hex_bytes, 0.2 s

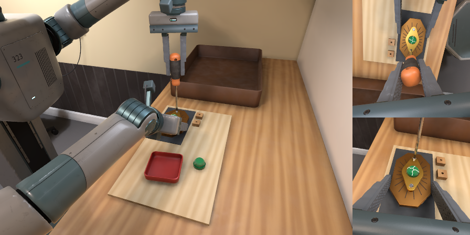R -29 427 561, 24 63 74, 95 0 -31, 88. L -9 267 627, 0 100 1, -100 0 4, 33. Base. Camera 1256, -1 58 81, 100 2 0

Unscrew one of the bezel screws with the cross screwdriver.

80080080080080080064D8078087FF7FB8092CFFFF800800800
